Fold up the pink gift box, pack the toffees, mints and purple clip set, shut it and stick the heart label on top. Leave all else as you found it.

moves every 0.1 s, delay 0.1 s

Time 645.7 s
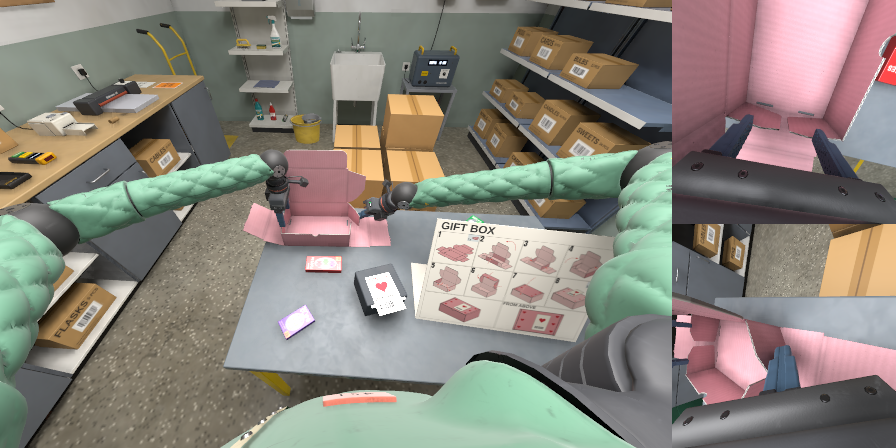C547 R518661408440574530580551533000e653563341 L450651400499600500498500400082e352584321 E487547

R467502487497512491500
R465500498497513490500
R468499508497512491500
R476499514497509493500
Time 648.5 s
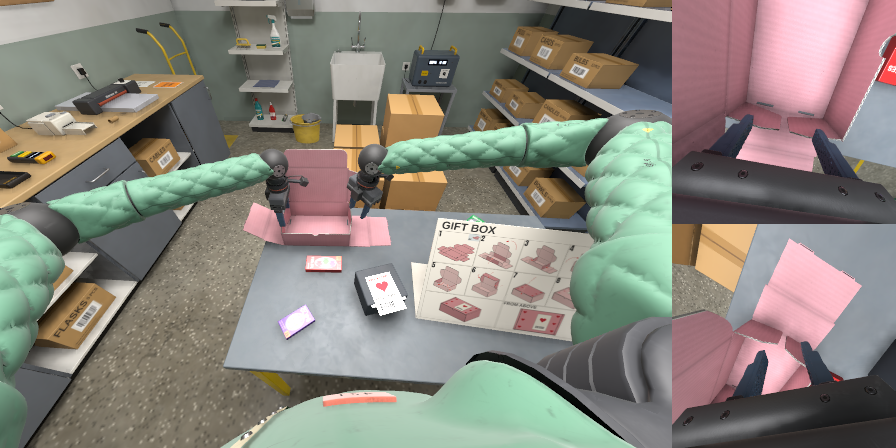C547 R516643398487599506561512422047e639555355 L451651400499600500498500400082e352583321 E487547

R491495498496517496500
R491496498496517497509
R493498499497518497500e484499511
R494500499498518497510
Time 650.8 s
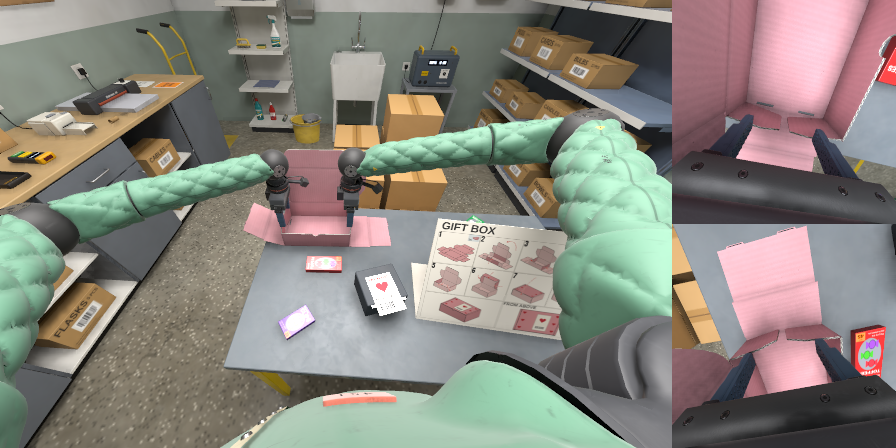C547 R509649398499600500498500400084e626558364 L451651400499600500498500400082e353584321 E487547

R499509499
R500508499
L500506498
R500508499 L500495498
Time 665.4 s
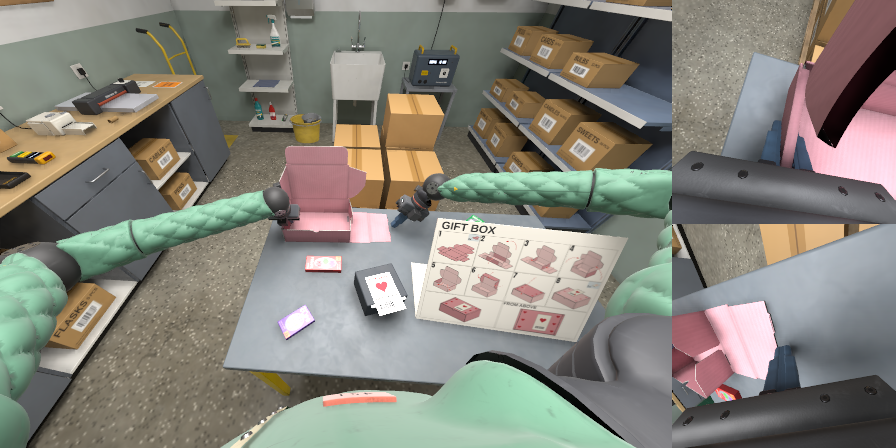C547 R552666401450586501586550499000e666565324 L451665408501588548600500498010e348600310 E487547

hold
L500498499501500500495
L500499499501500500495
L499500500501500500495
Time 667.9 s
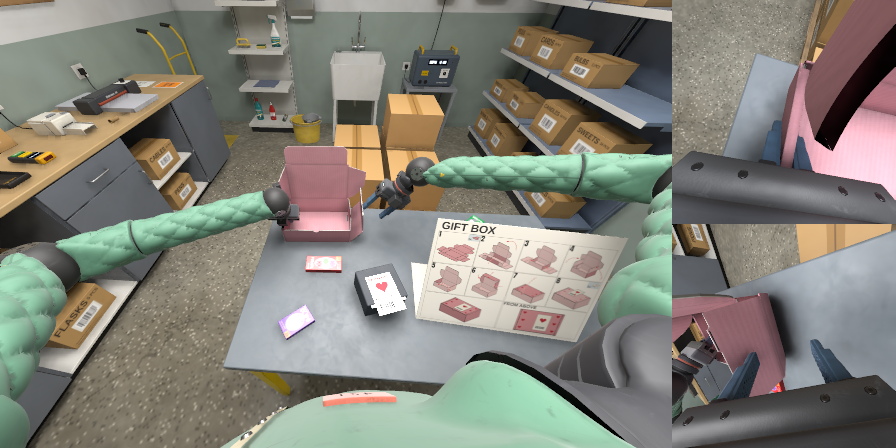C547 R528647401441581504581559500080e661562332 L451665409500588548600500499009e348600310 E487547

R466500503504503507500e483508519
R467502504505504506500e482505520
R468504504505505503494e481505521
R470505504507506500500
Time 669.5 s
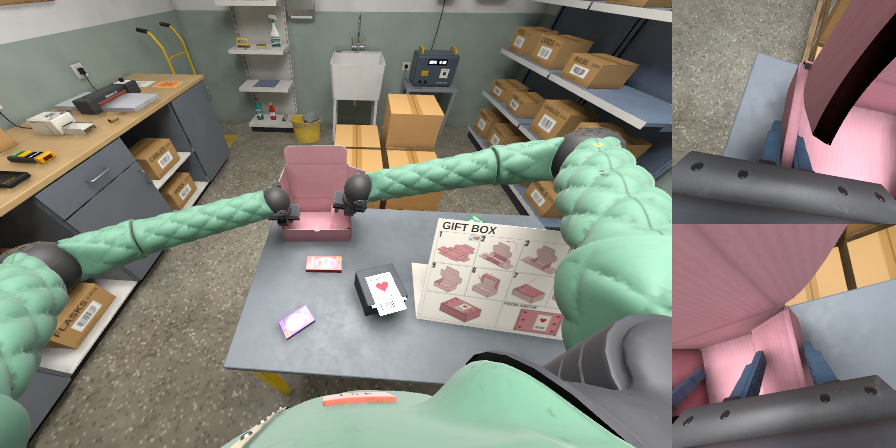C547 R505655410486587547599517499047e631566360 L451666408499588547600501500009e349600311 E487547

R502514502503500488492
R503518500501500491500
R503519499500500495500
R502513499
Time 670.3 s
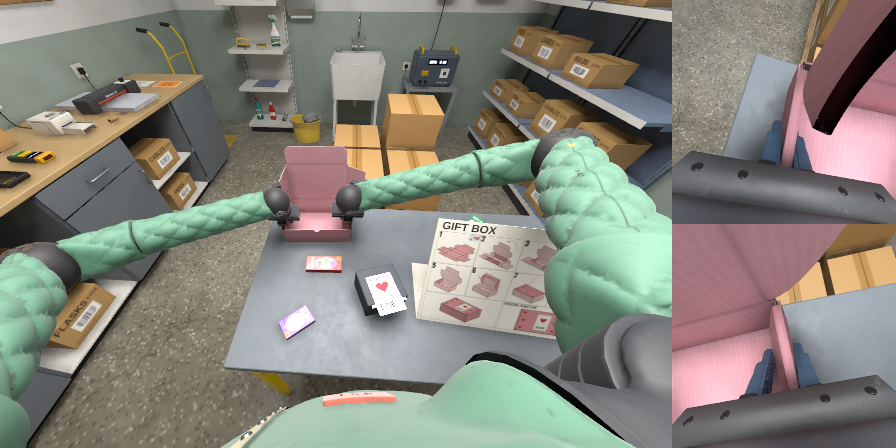C547 R508663411500586551600501499026e623568364 L452666408500588548600500499009e349600310 E487547

R507497499499500499490
R505498499499500498490
R503499500500501498490
R501499500500501498491
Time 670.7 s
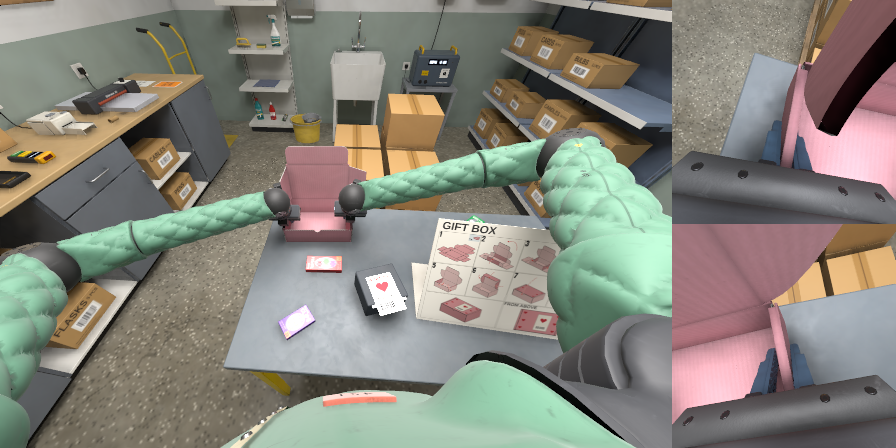C547 R510663411499586550600501499017e626567363 L452665408501587549600500499009e349601310 E487547

R500500499
R500505499
R500510499500500499500
R501515499500500499494e491508504
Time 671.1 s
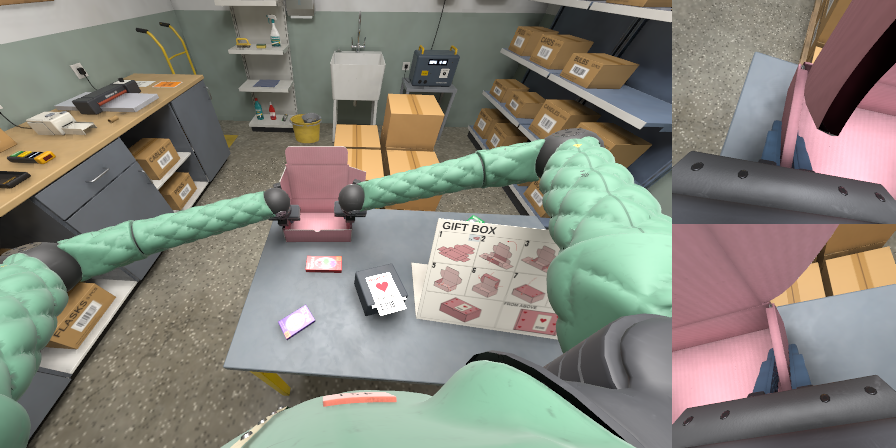C547 R510663411500586550600501499015e625568363 L452666408500588548600500499009e349601310 E487547

R501518499e489508505
R500520499
R500523499
R500522499501501499495
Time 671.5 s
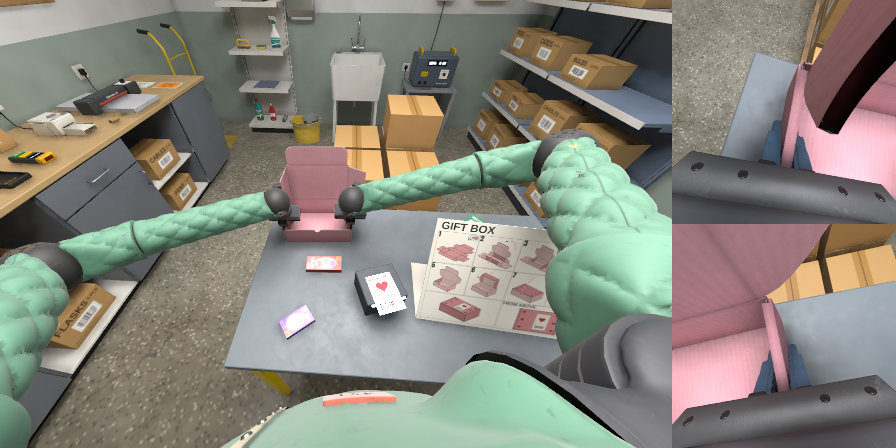C547 R510666412500587549600501499013e624568365 L452666409500588548600500500009e349601312 E487547

hold
hold
R500520501
hold
hold
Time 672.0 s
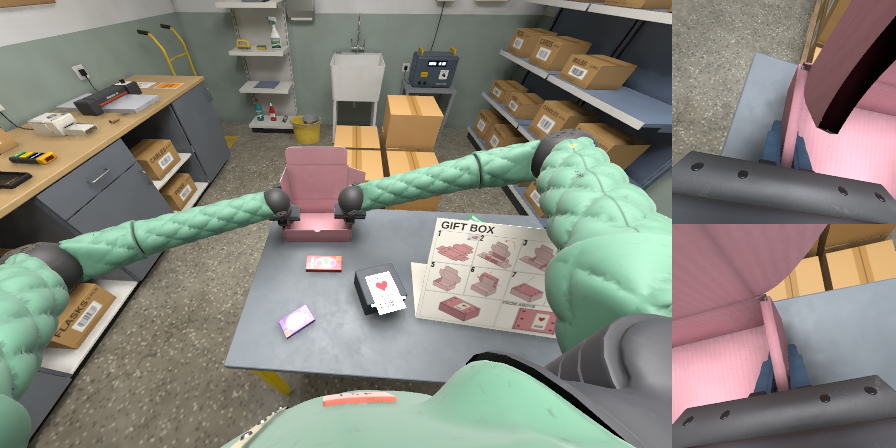C547 R510666412500588547600501499013e624568366 L452666410500588548600500500009e349601312 E487547

R500513501
R500507501
R500500501
R499495501504501499521
R496492501
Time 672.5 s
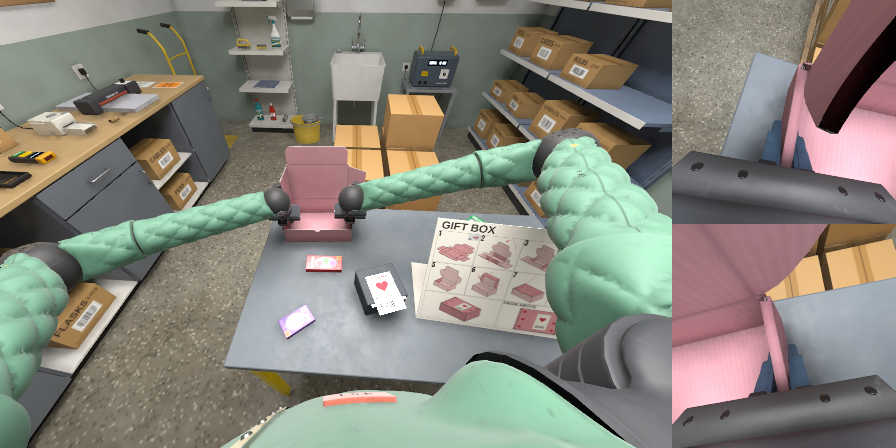C547 R510666411500588547600500499013e624568365 L452666409500588548600500499009e349601311 E487547

R493490500504500500500
R496493499503500500483
R501495499502500500466
R504497498
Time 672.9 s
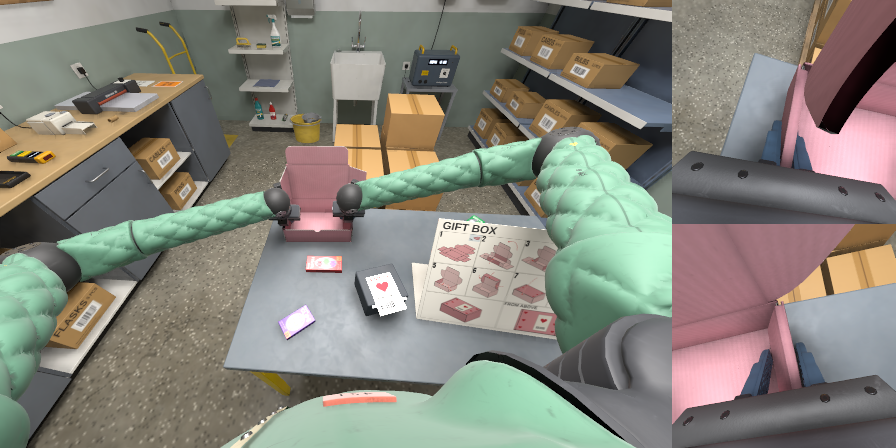C547 R509663411500587549600500499034e624567364 L452665408501587549600500499009e349601310 E487547

R503497498
hold
R499498499500500500497
hold
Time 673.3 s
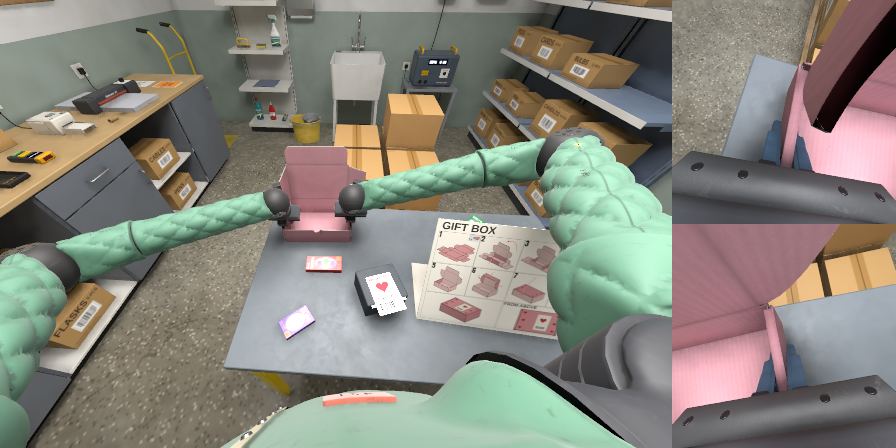C547 R510663411500587550600500499009e625567363 L452665408500587549600500499009e348601310 E487547

R498500499
R498504499
R498509499
R499515499500500500507
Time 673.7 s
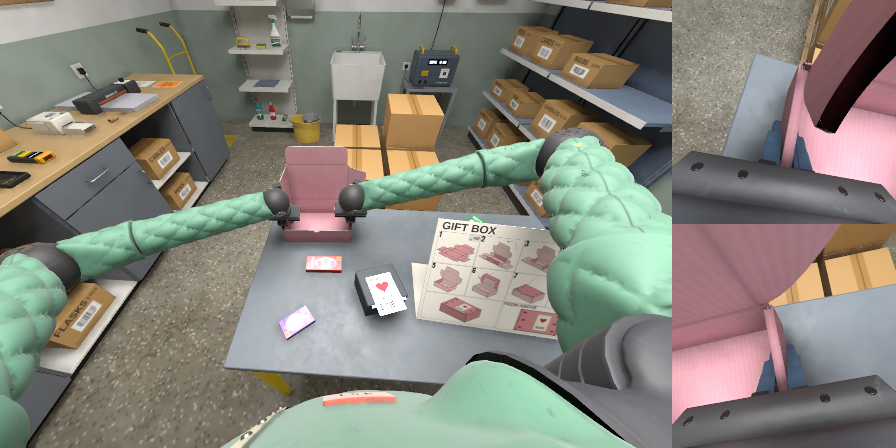C547 R510663411500587550600500499009e625567364 L452666408500588548600500499009e349601310 E487547

R499519499
R499519499
R499522500
R499522501
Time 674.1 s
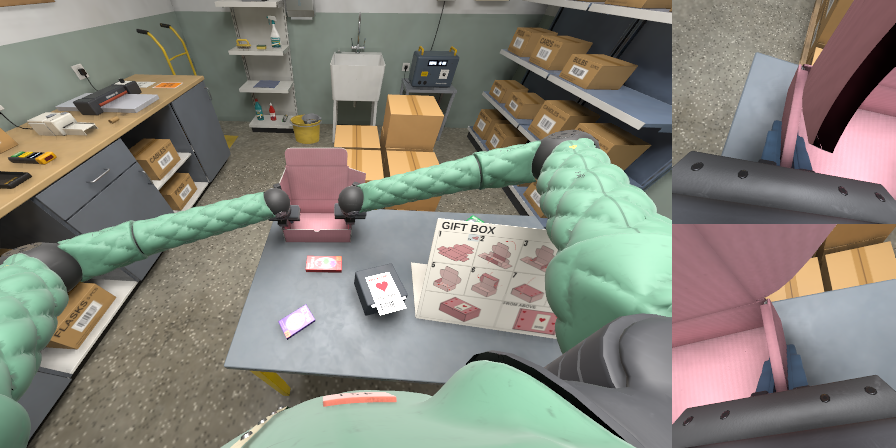C547 R510667411500588547600500500010e624569365 L451666409500588548600500499009e349601311 E487547

hold
hold
R500520502506501500500
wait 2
R500512503 L501498500
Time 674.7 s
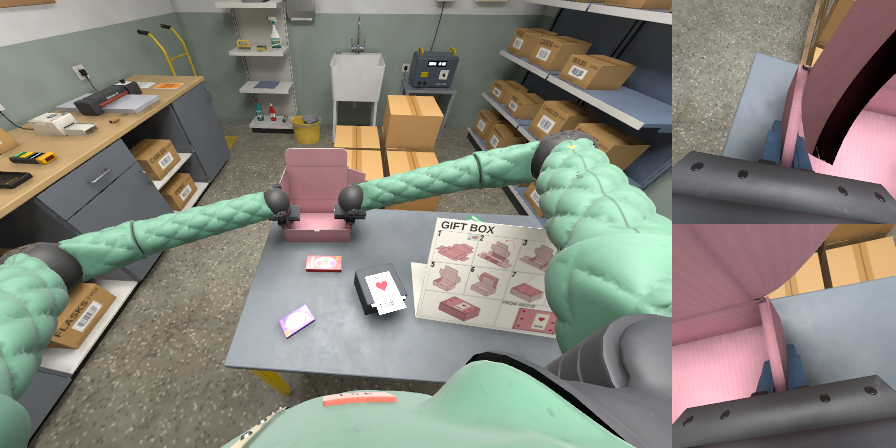C547 R510667412500589545600500499010e624569366 L451666410500588548600500499009e349601312 E487547

R499505503e496505502 L501497500
R499498503e497501502 L501496500
R499493502506501500516e497499502 L501494500502501500517
R499493500
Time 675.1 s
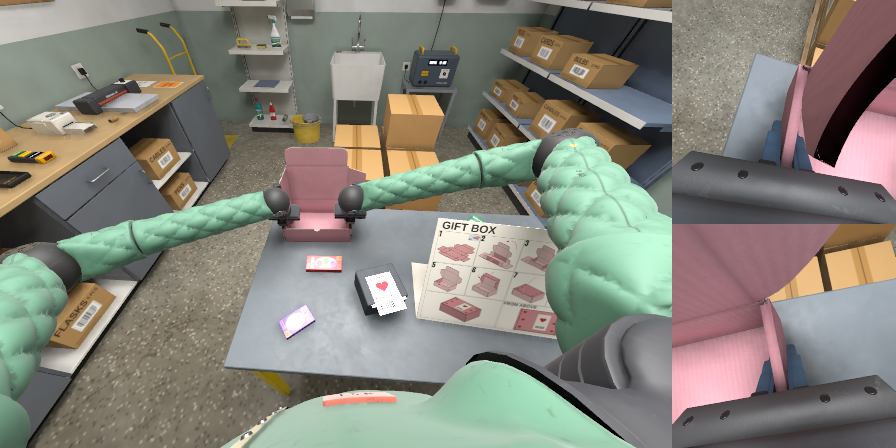C547 R510666411501588548600500499010e624568364 L452665409500587548600500499009e349600310 E487547

hold
R500497498502500500500
R500495498 L499495497
R499481493 L499481492
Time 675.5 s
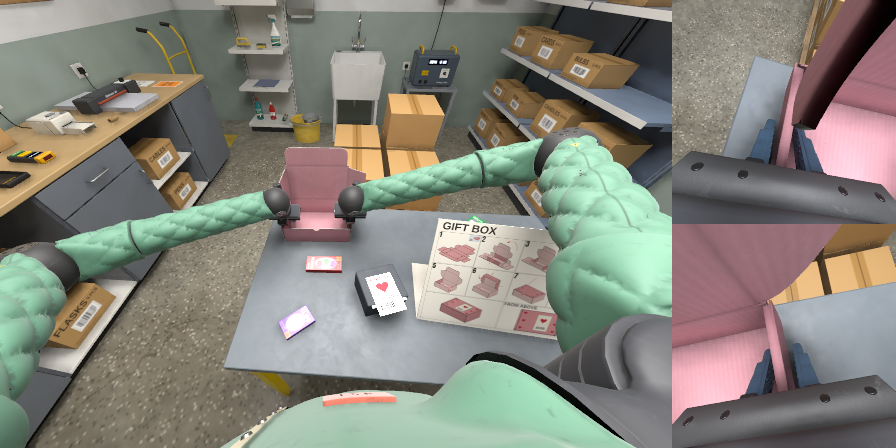C547 R510664411501587550600500499026e625567364 L452664408501587550600500498026e348600310 E487547

R499466488 L500465487e494486501
R499459485 L500457485e493482502
R502460486500501500505 L501459485500501500506e494483502
R518469491498504501500 L505470484500507500500
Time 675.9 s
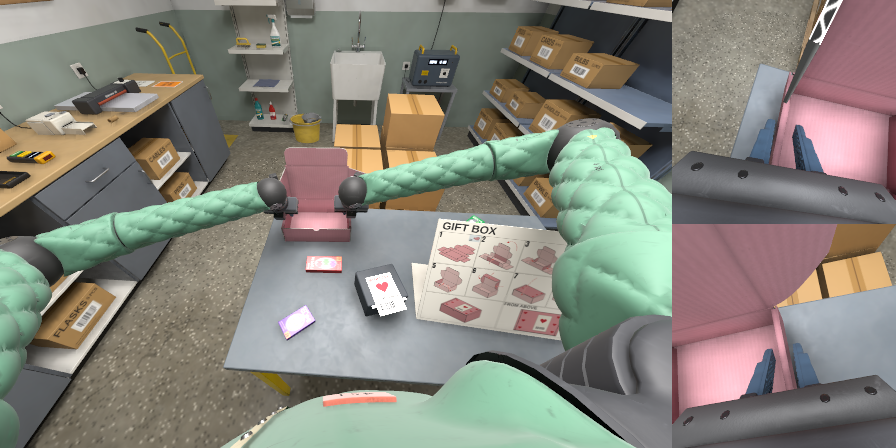C547 R510651406500586550600500499026e628562362 L452650403501587550600500498026e345595309 E487547

R535482496496507502511 L510485483499514500512
R546492499494509503500 L514494482499517501500
R551497500494511503506 L515497482499519501506
R551500499494511502500e530497474 L514500481499519501500
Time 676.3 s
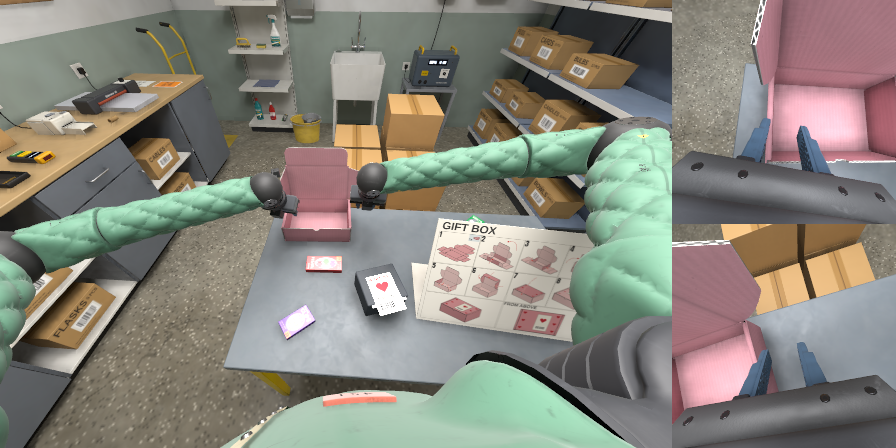C547 R526644405503590544599503487043e640558354 L457643396510587548597501478044e342590308 E487547

R551500499494511502506e529496473 L513500481499518500507
R552499499494511503500e530496470 L513499481499519500500
R552499499494511503506 L513499481499519501506
R552498500494511503500 L514499481499519501500e500493503
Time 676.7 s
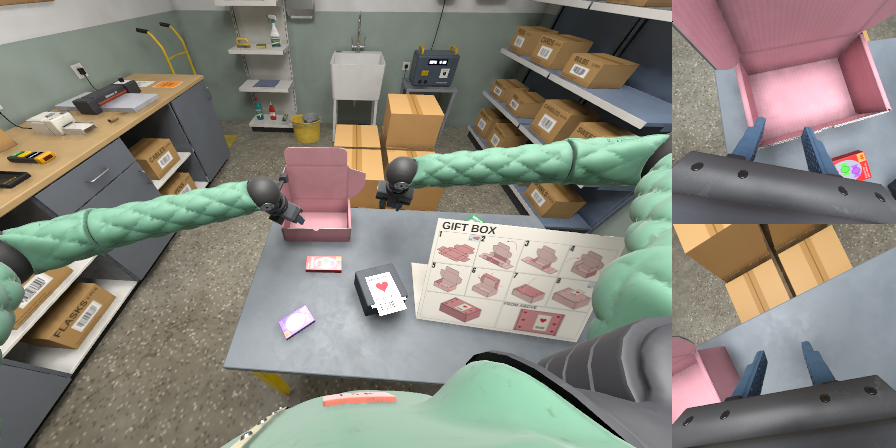C547 R549644405505593535595506471055e655556340 L463643388522588542587502451057e339587307 E487547

R552499499494511503506 L515499481499519500506e501493503
R551499499494511503500 L514499481499518500500e502496503
R551499499494511502506 L513500481499518501507e502496504
R551499499494510502500 L513499481499519501500e504496506
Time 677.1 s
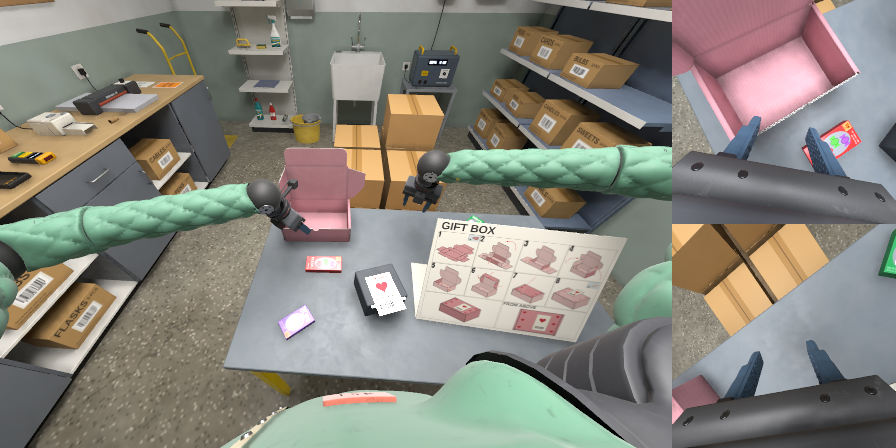C547 R571644405506596526589507455067e667555324 L469644381532589533570502429070e338585307 E487547

R551498500494511503506 L514498481499519501506e504495507
R550498499494511503500 L514499481499519500500e505496507
R551498499494511502506 L514499481499519500506
R550498499494511502500 L513499481499518501500
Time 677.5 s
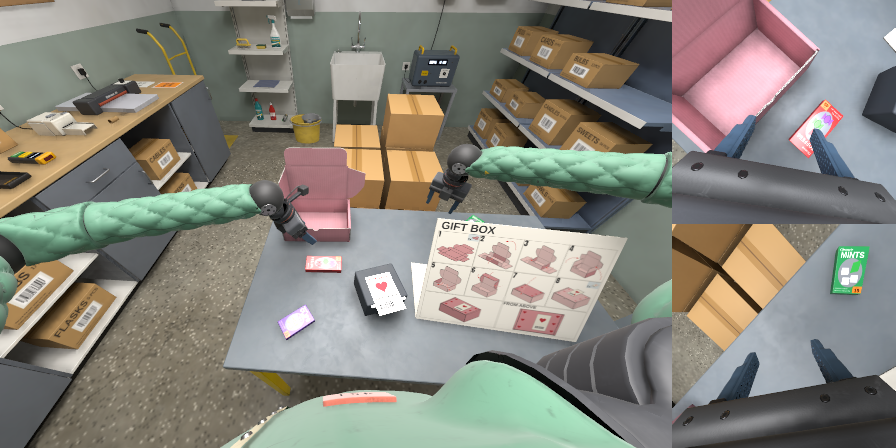C547 R594644405505599515580505440079e675555310 L475644373539589522546501411082e339582309 E487547

R550498499494510503506 L513499481499518501507
R552499499494511503500 L514499480499519501500
R550500499495511502505 L514500480499519501506
R547505500495510502500 L514504480499519501500
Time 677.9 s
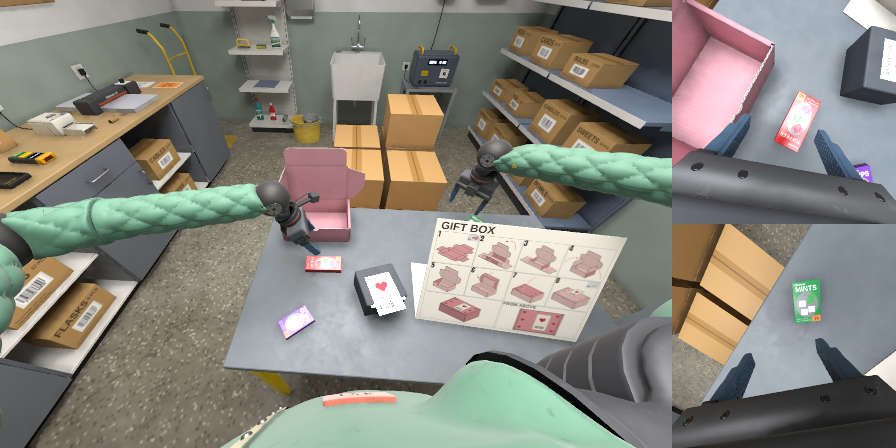C547 R616644406502600506569503427090e680555300 L481644365542590509520501402095e341581312 E487547

R540513499495508502500 L512510483499517500500e512503511
R523525499497505501500 L507523489499511500500
R507532499 L502532495
R499521499 L499523498
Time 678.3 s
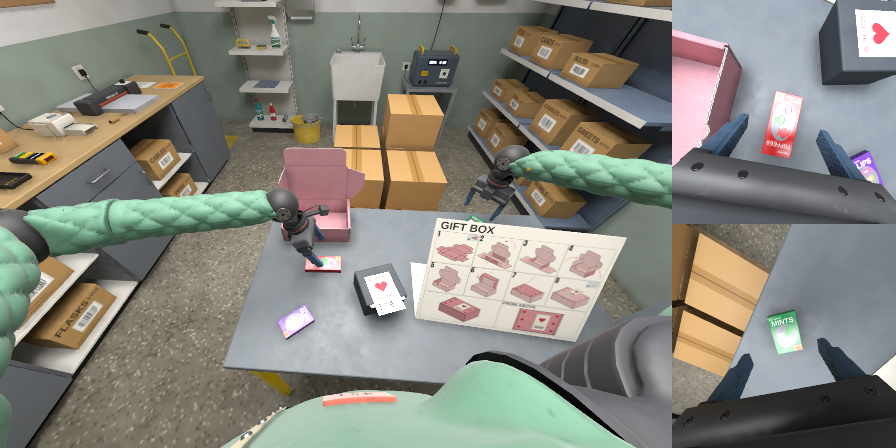C547 R630653406499600500561500421089e681556296 L486652359542591499499500400095e345582316 E487547

hold
L499499498501500500500
hold
hold
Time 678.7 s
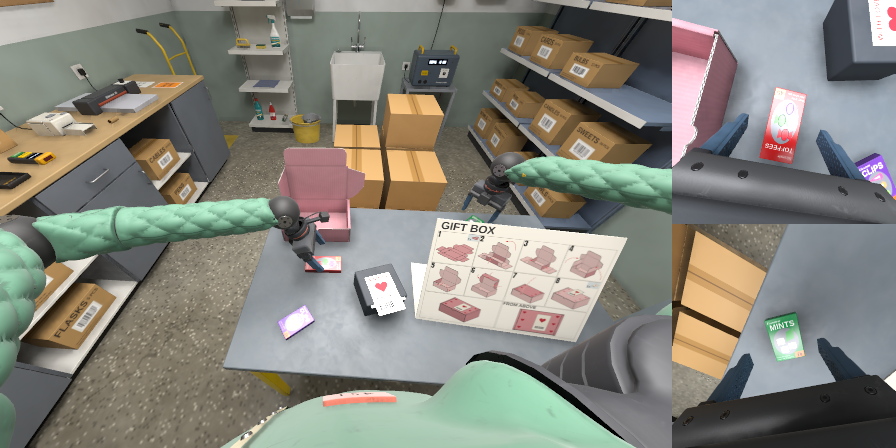C547 R630657406500600500561500421089e681556297 L486655359542591500499500400095e346586315 E487547

hold
R499499500
R499499500
R499499500 L498499499
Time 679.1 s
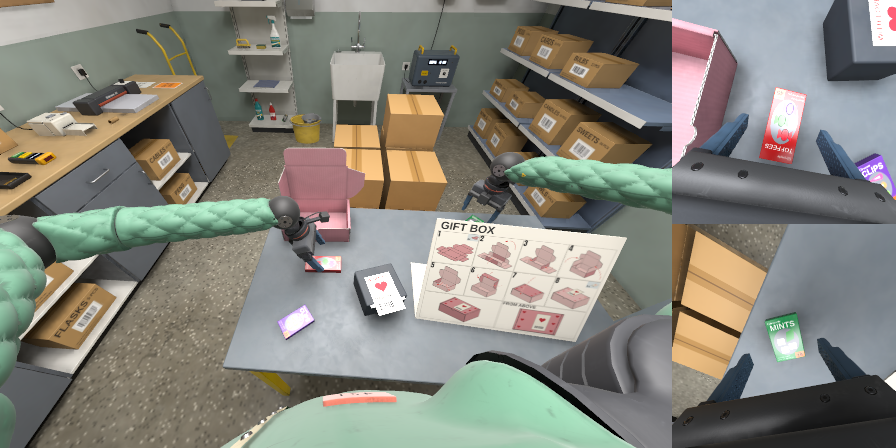C547 R630657406500600500561500421089e681556298 L486656359542591500499500400095e346586315 E487547

hold
hold
hold
L503511499500501500481
L506523499500502500468
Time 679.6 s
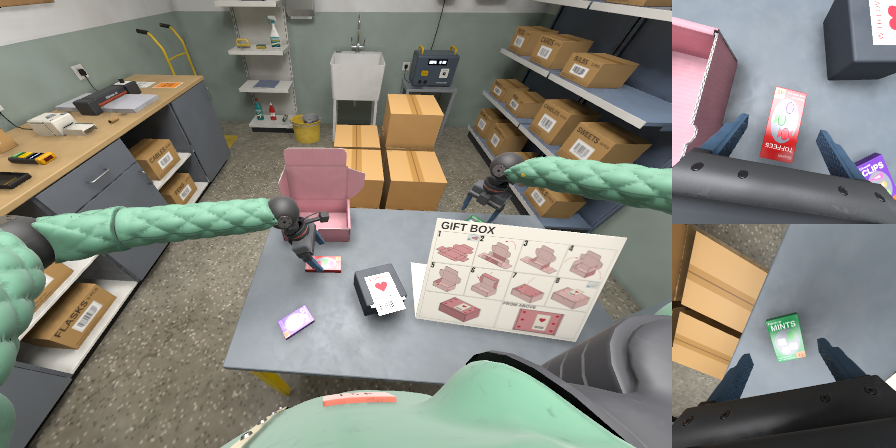C547 R630657406500600500561500421089e681556298 L485656359542591500499500400095e345586315 E487547

L505526499
L502521499
L500512498
L499503499
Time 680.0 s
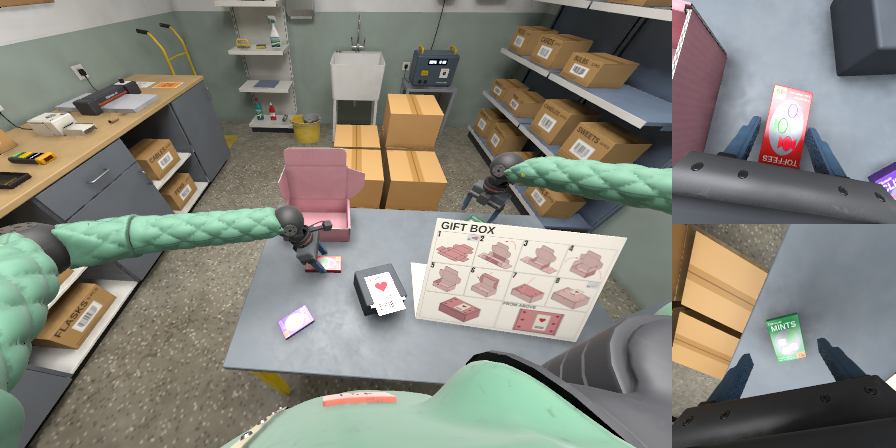C547 R630657406500600500561500421089e681556298 L487666359542591499497500400063e348592315 E487547

hold
hold
hold
hold
L499498499500500500497
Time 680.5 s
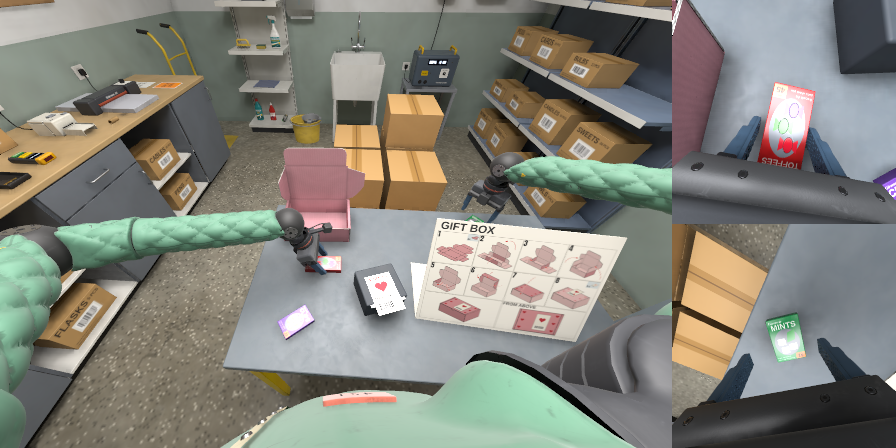C547 R630657406500600500561500421089e681556298 L487667359542591499498500400063e348592315 E487547

hold
L500499498500500500497
L500499498
L499499499500500500497
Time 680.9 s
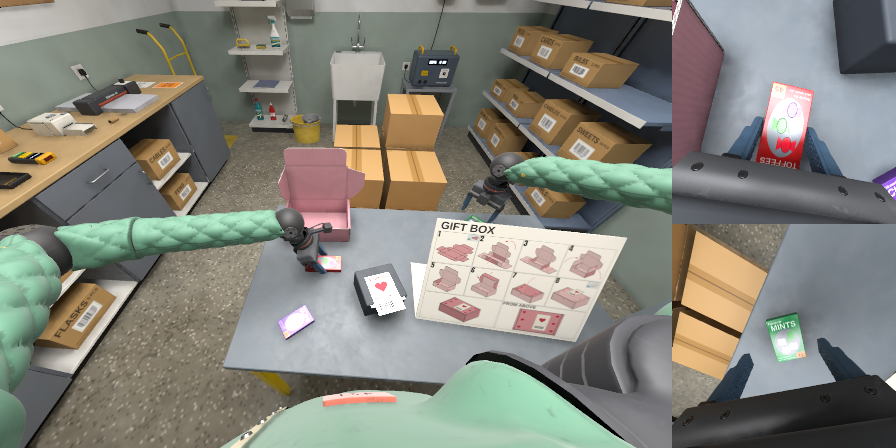C547 R630657406500600500561500421089e681556298 L487667359542591499498500400057e348592315 E487547

Le503498504
L499499499500500500497
hold
L500498499500500500497
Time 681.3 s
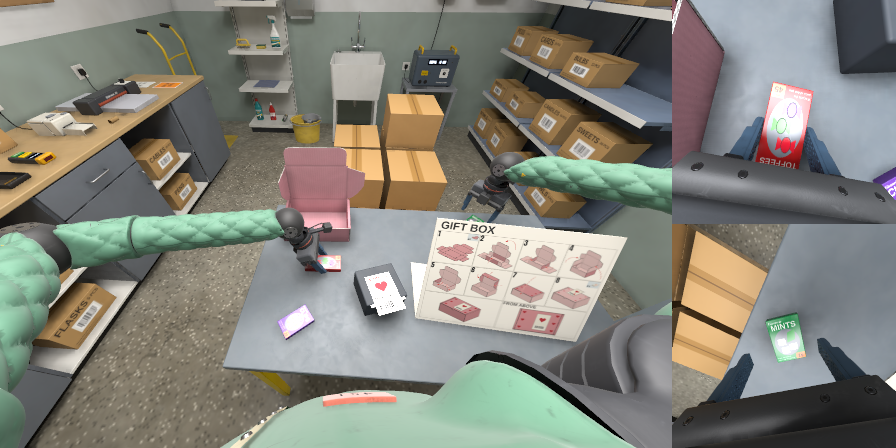C547 R630657406500600500561500421089e681556298 L487667359542591499498500400054e348591316 E487547

hold
L500489499
L499471499
L499456499
L500449499e497476506
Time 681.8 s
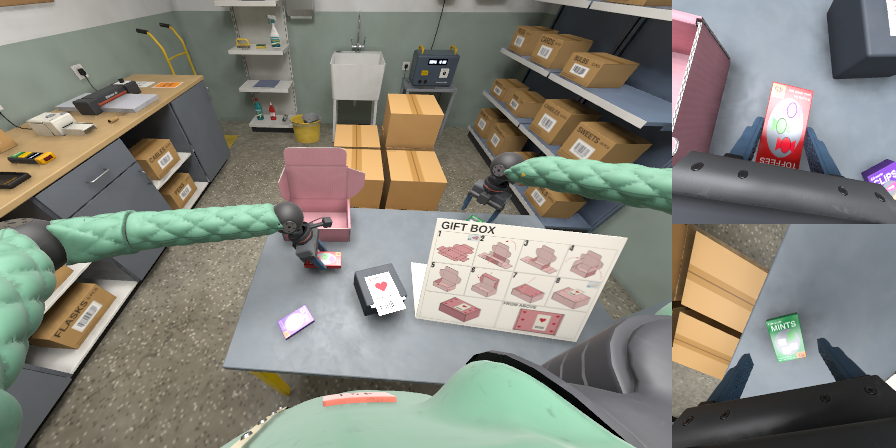C547 R630657406500600500561500421089e681556298 L487659359542591499498500400054e348589316 E487547

L500450502500497500500e499475507
L500455508500490500497e500477507
L500468513500485500500
L500480517500483499500
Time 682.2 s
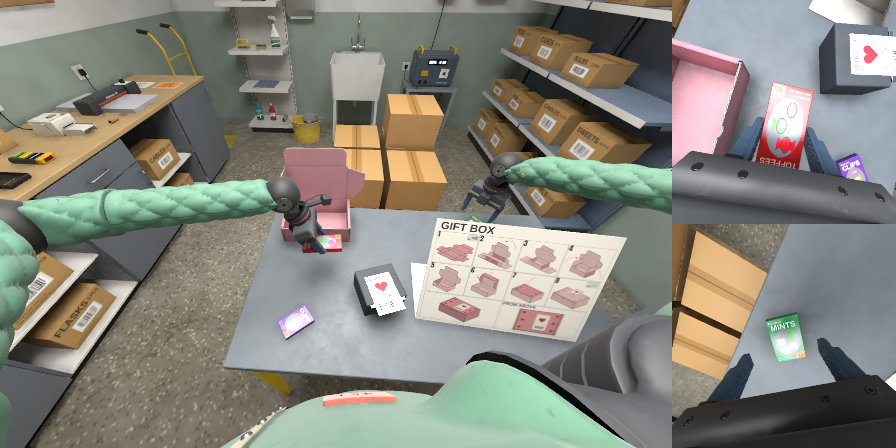C547 R630657406500600500561500421089e681556298 L487640362542591503508500400054e346578318 E487547

L500489517500482499500
L500494517501482500500
L500496516501482500500
L500498516500481500500
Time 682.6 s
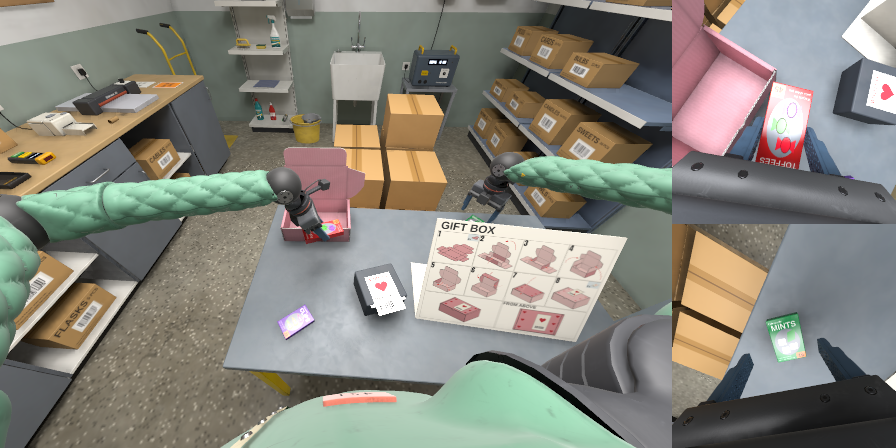C547 R630657406500600500561500421089e681556298 L488636370540591514534500406054e347576319 E487547

L500499517500481500500
L500499517500482500500e511502509
L499499516501482500500
L499498516501482500500
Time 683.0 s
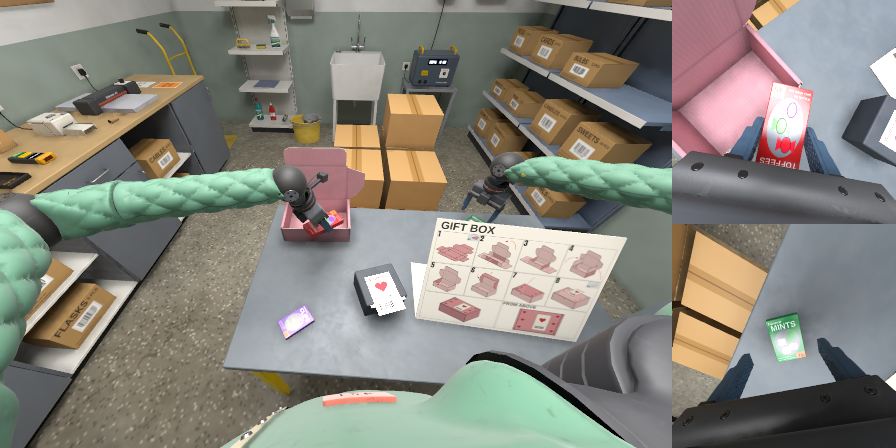C547 R630657406500600500561500421089e681556298 L488636377534591524559500419054e350578321 E487547

L500498516500482500500
L500498516500482500500
L500498517500481500500
L500498517501481500500
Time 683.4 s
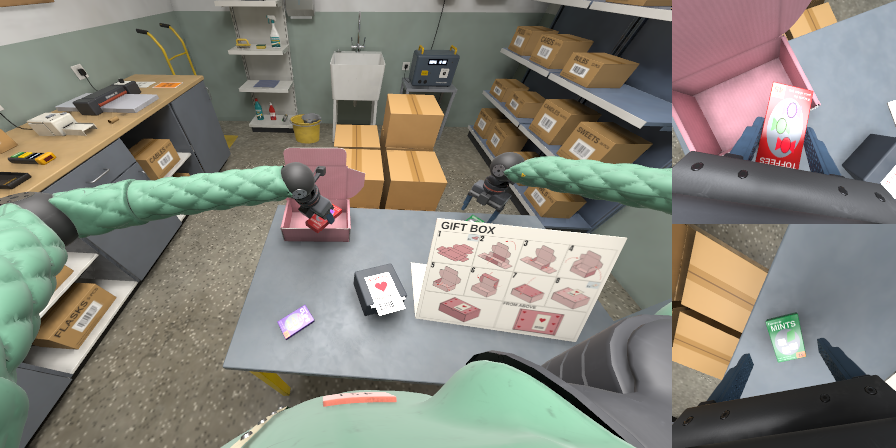C547 R630657406500600500561500421089e681556298 L488636385526591533579500439054e354580324 E487547

L500498516501482500500e516503511
L500498516500482500500
L499498517500482500500
L500499516501482500500
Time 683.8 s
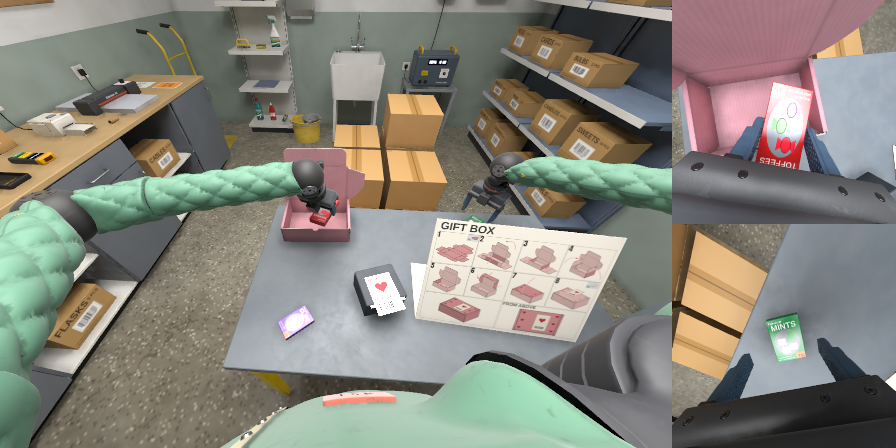C547 R630657406500600500561500421089e681556298 L488636393516591539593500463054e360581328 E487547

L500500516501482500500
L500501517500481500500
L500509515500483500500e522509511
L500522511500487500500e518514507
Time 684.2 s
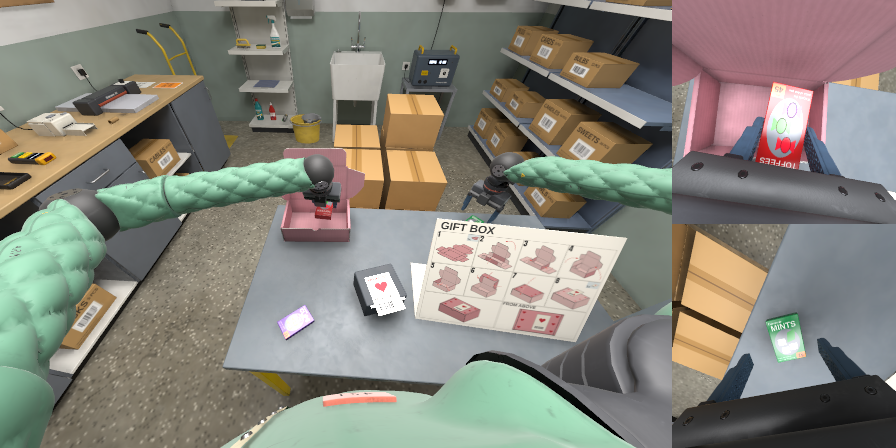C547 R630657406500600500561500421089e680556298 L488637401504591542599500490054e367584332 E487547

L499523506501492500500e513515503
L498511502
hold
L500498498500500500500
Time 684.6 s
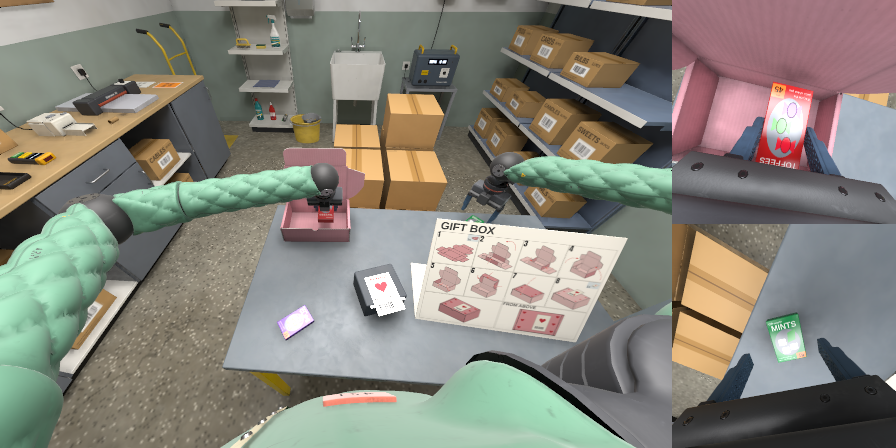C547 R630657406500600500561500421089e680556297 L488645403500591542600500500054e371588333 E487547

hold
L500505500
L499517502500501500500
L498525502
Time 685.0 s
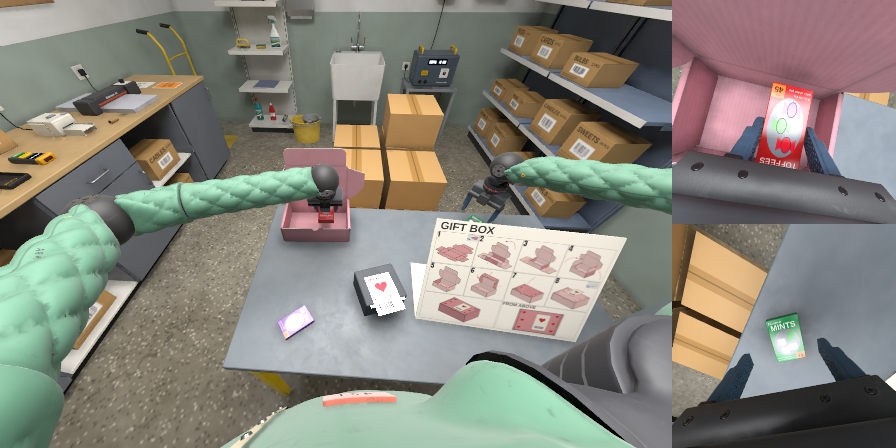C547 R630657406500600500561500421089e680556298 L488647404500591542600500500054e371589333 E487547

L498527500e507515499
L499527499e507514499
L500526498e507514499
L500520499
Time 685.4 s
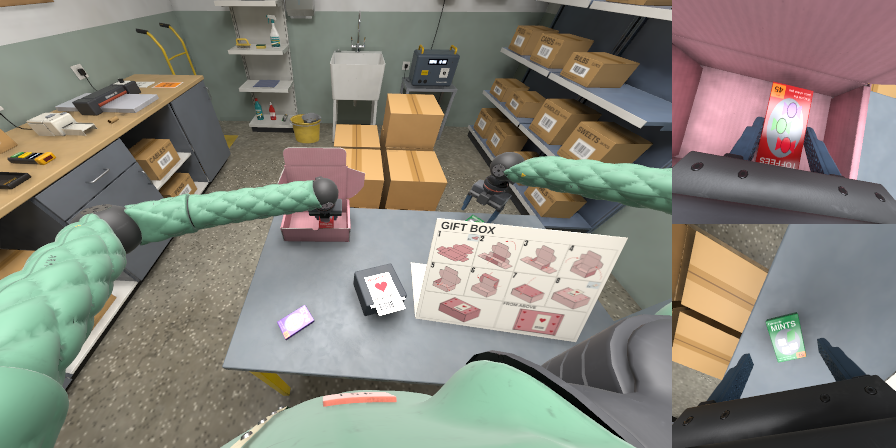C547 R630657406500600500561500421089e681556298 L488659404500591542600500499054e372594332 E487547

L500516499
L499510499
hold
L499499499500500500509
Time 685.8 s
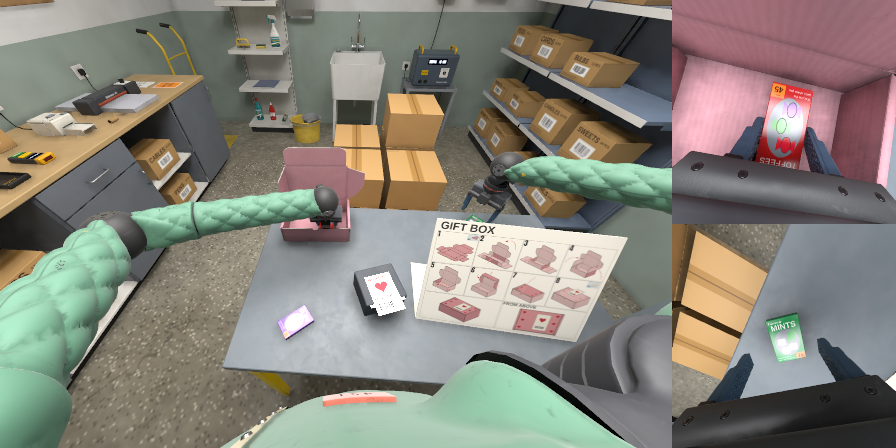C547 R630657406500600500561500421089e680556298 L488666404500591542600500499054e373598331 E487547

hold
hold
hold
L499493499
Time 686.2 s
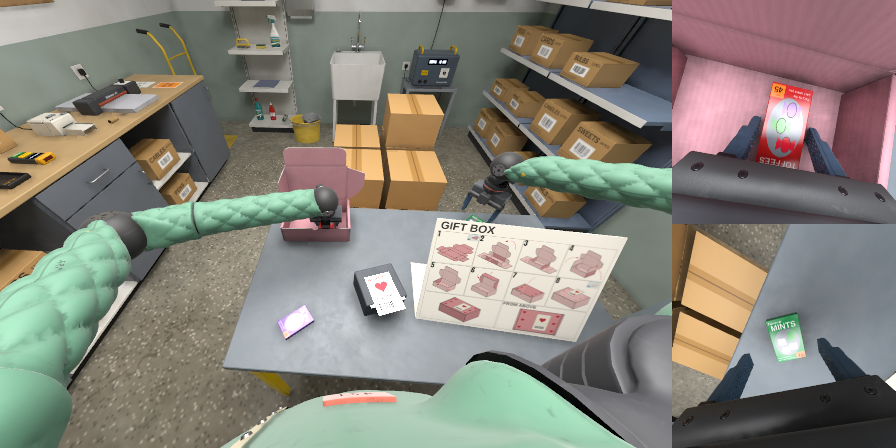C547 R630657406500600500561500421089e680556298 L488666404500591542600500499063e373599331 E487547

L499483499
L499473498
L500466496e500484506
L500463493e499482506
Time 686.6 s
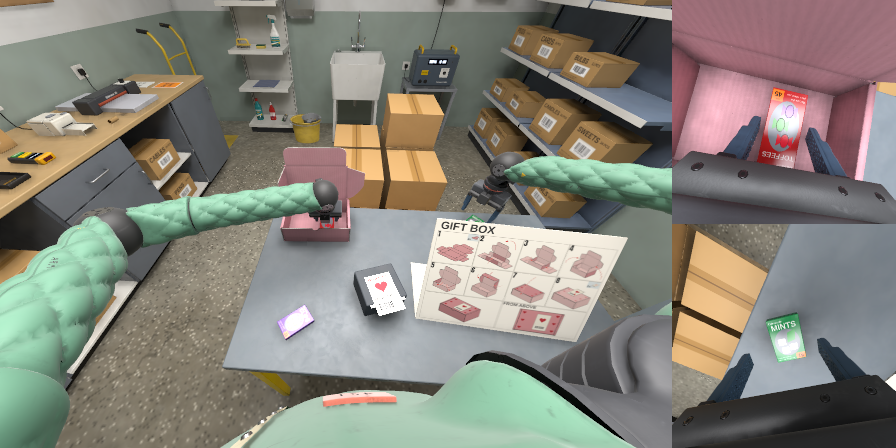C547 R630657406500600500561500421089e680556298 L488658404500591542600500499063e372596331 E487547

L499459493e499481506
L499467493
L500483496
hold
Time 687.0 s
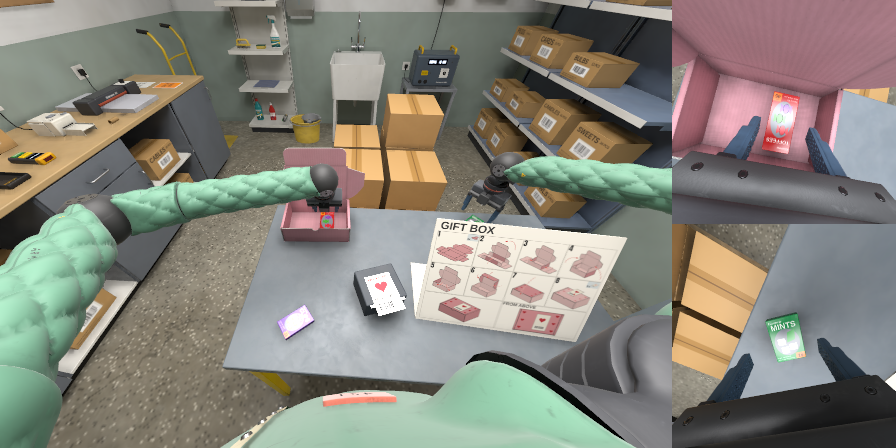C547 R630657406500600500561500421089e680556298 L488644402500591542600500499063e370588333 E487547

hold
hold
R502504498500499500489 L495494479498506501503
R504510498500499500481 L490490459495513503508
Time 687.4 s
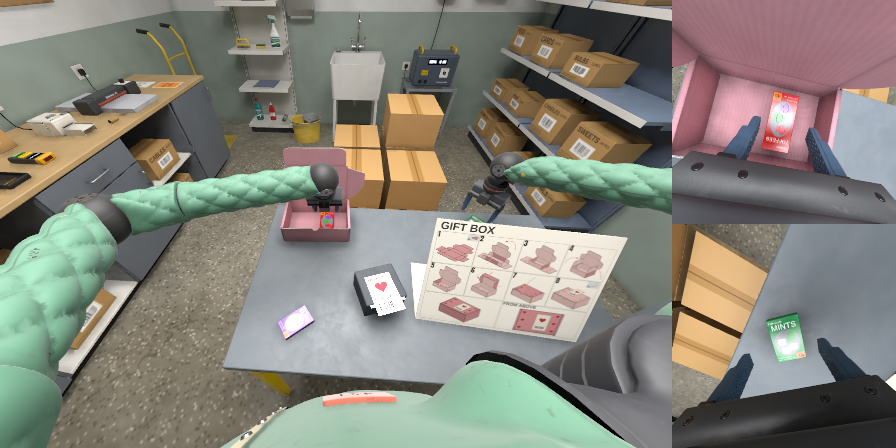C547 R630657406500600500561500421089e680556298 L488644401500591542600500498063e370588333 E487547

R503511498 L487491448494516504500e477490489
R501510498500500500494 L487496446493516503504e479490489
R501510499 L487498445493517503500e480493488
R500510499501499500494e495501512 L487499445493517504504e483493489
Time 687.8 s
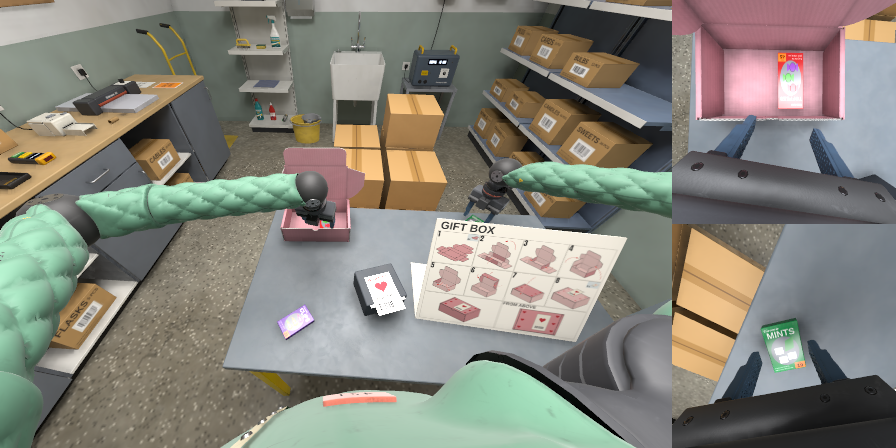C547 R632663406500600500562500421064e680557299 L483641379504594533597504475075e360584328 E487547

R499510499 L487500443492517504500
R499508500500500500500 L488499443492517504504
R499505499 L487499443492518504500
L487499444492518504505e487494491
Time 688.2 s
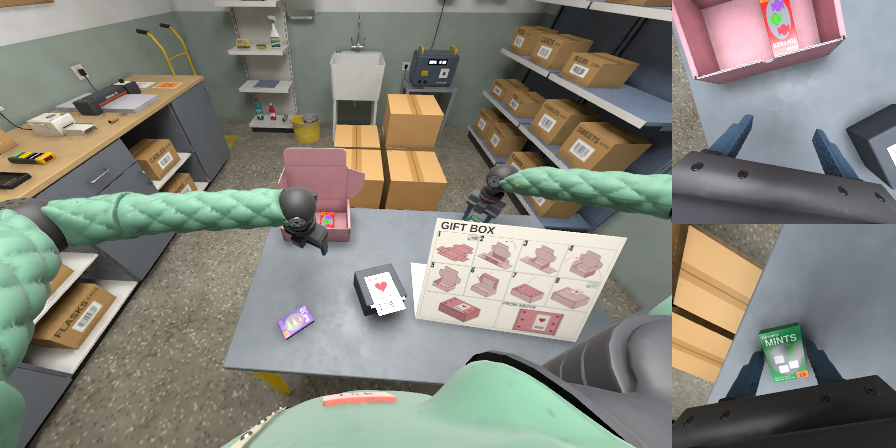C547 R632668406500600500562500422058e679557301 L478641356506598521587506450083e352581322 E487547

R500498498 L486499443493517504500e489492492
L487499444493517504504
L487499444492517504500
L487501446492517504503
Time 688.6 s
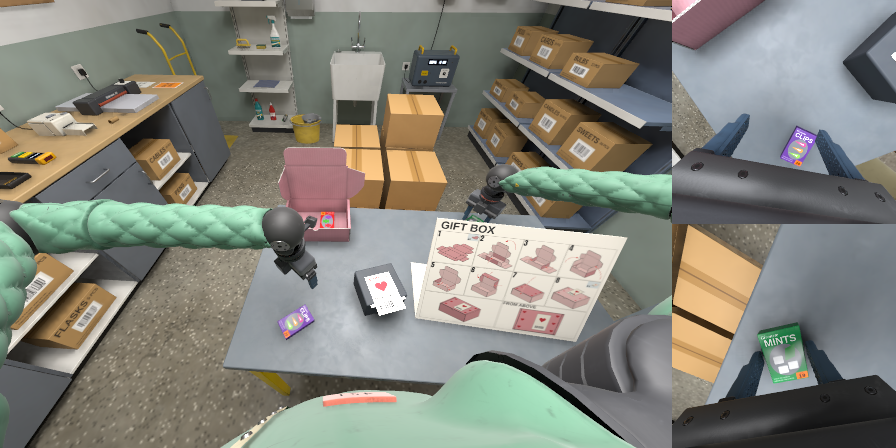C547 R632668406500600500562500422058e679557301 L472641332504599510570504429092e346578318 E487547

L488511450493515504500
L491523459494512503500
L495533476497507502500e501516497
L498535491e503518497
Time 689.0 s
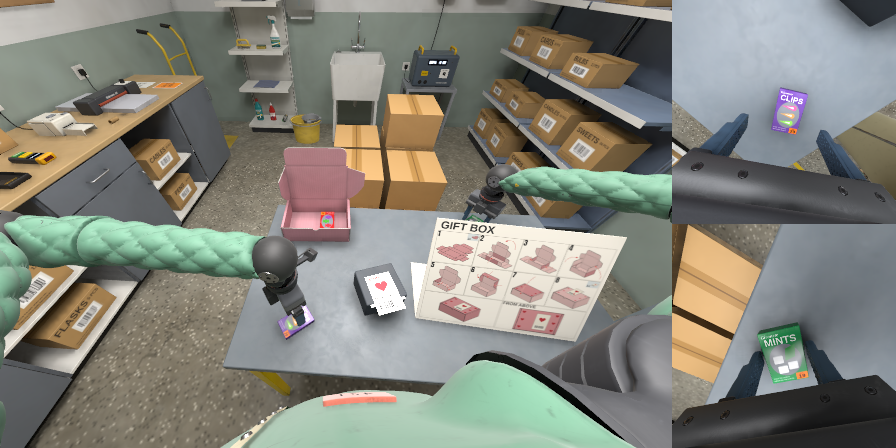C547 R632668406500600500562500422058e679557302 L468648313500600500555500416095e343581314 E487547

L499524498
hold
L499499499
hold
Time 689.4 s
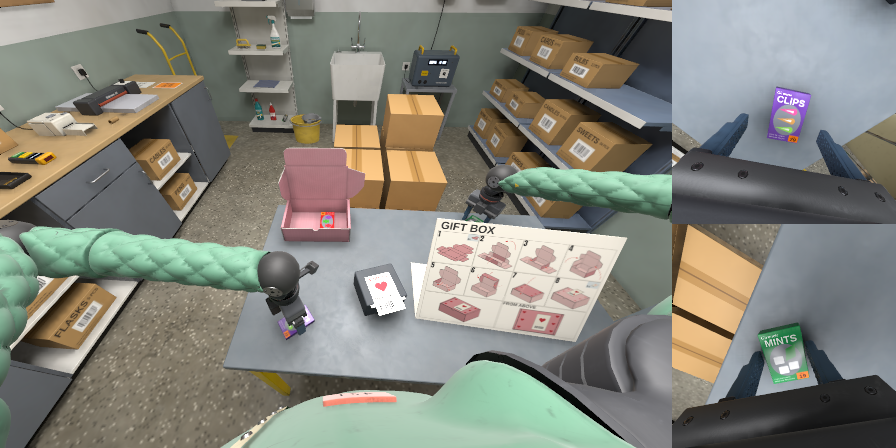C547 R632668406500600500562500422058e679558301 L468657312500600500554500416095e343587313 E487547

hold
hold
hold
R500497498
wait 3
